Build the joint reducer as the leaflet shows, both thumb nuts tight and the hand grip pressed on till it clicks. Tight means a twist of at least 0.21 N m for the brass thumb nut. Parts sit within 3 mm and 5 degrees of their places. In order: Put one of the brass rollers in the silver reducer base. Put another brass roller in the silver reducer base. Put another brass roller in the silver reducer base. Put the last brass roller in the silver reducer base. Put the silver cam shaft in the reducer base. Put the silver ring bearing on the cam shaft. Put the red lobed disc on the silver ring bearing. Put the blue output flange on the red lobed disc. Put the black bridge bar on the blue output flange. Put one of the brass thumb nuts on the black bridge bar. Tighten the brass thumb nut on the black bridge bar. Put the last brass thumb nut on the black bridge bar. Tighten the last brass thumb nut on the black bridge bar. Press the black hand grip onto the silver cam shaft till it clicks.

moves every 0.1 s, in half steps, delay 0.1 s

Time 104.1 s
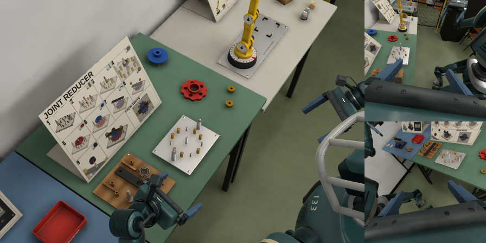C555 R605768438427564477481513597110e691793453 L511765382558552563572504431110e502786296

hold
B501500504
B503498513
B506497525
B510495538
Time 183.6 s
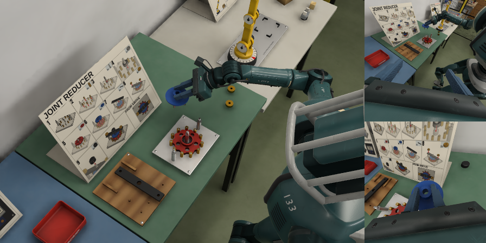C555 R506808495416555497497500600029e626790497 L501765332507552585599504489110e547786258

R531494396500470500500
R527500405497472501500
R522518425497476501500
R516534448500482500500
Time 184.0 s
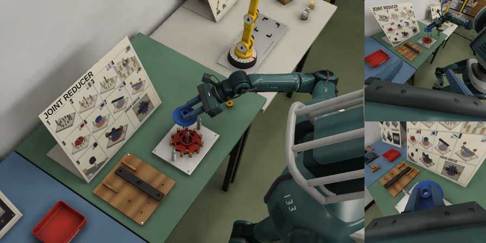C555 R512807473419555479474500597029e630789496 L501765332507552585599504489110e547786258

R508538473500490500500
R504534491
R501520498
hold
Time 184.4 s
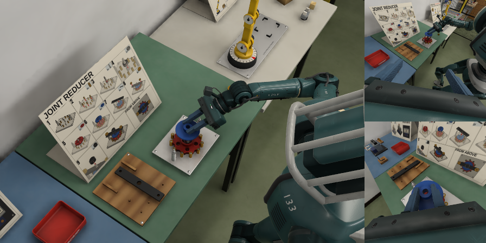C555 R515814465421555472466500594029e632792494 L501765332507552585599504489110e547786258

hold
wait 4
R500502500
R500506500
R500508500
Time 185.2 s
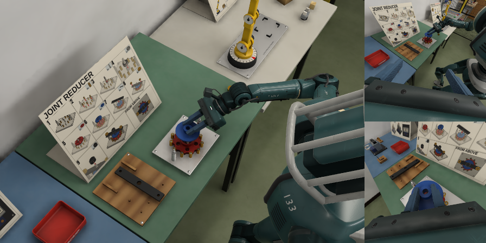C555 R515815465421555472466500594029e632792494 L501765332507552585599504489110e547786258

R500510500
R500510500
R500510500
R501508498
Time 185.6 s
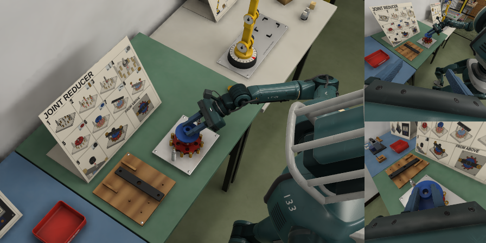C555 R514817465421555472466500594029e632793493 L501765332507552585599504489110e547786258

R501506498
R500506500
R500506500
R500506500
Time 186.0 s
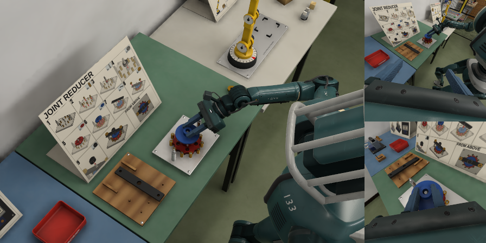C555 R515819465421555472466500594029e632794493 L501765332507552585599504489110e547786258

R500508500
R500510500
R500510500
R500510500
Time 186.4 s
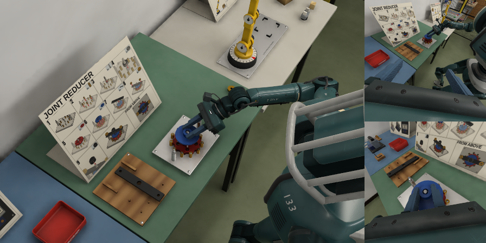C555 R515821465421555472466500594029e632794492 L501765332507552585599504489110e547786258

R500510500
R500510500
R500510500
R500512500
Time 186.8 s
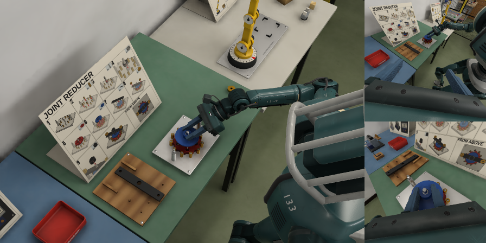C555 R514823465421555472466500594029e632795492 L501765332507552585599504489110e547786258

R500512500
R500508500
R500506500
R500506500
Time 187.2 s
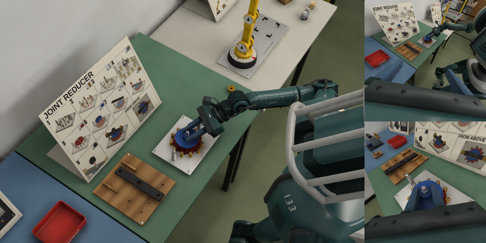C555 R514826465421555472466500594029e632796491 L501765332507552585599504489110e547786258

R500504500
R501504498
R501506498
R500508500
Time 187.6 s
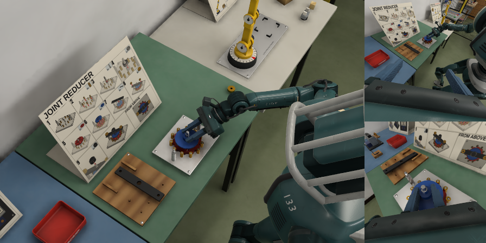C555 R514827465421555472466500594029e633796491 L501765332507552585599504489110e547786258

R500508500
R500506500
hold
R500500500500500500500
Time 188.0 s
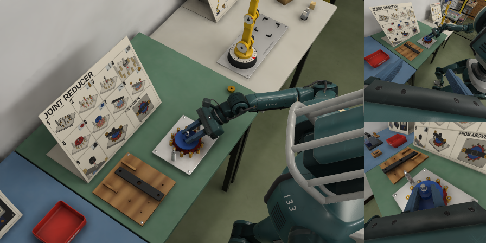C555 R514828465421554472466500594029e633797490 L501765332507552585599504489110e547786258

hold
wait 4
R500500500500500500515
R500500500498500499508
hold
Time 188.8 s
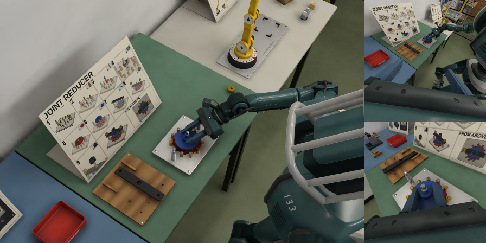C555 R514828465421554472466500594038e633797490 L501765332507552585599504489110e547786258

R500484500
R500462500
R494448493500504491500
R483446484497514481515
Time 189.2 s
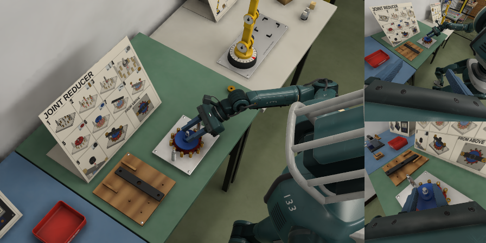C555 R514823465422555472467501594037e632796491 L501765332507552585599504489110e547786258

R473460473496524474500
R464478462496528470500e396546489
R458488453497528468500e371552476
R451498443497532463500e349546461
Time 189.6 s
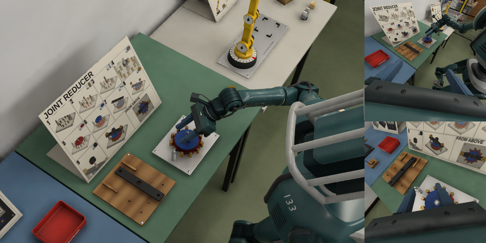C555 R508815458430570483485509598052e617801492 L501765332507552585599504489110e547786258

R447502437495534461500
R447502433494536458500
R448504431495536456500e347482441
R446504430495536456500e360452451
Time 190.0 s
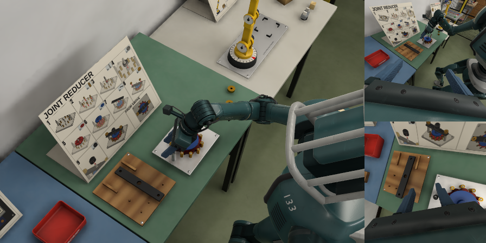C555 R496816444452588495515514598052e582808481 L501765332507552585599504489110e547786258

R448504431494536458500e375436451
R451508432495536461500e392432448
R454516436495536461500e409434444
R465530450496532465500e433448449
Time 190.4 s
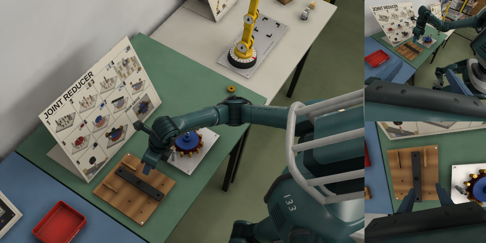C555 R485818429482598501545508589052e554796469 L501765332507552585599504489110e547786258

R478542466495526472500e459464460
R488542482497516483500e482486477
R494534493
R498520499
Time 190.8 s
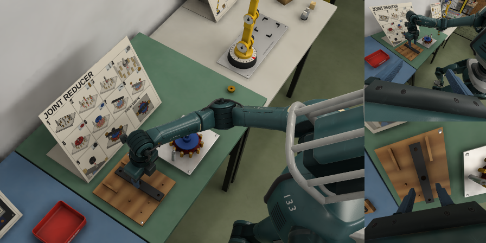C555 R480827422500600500560500580052e543787460 L501765332507552585599504489110e547786258

hold
hold
hold
hold
R501516498497498501489
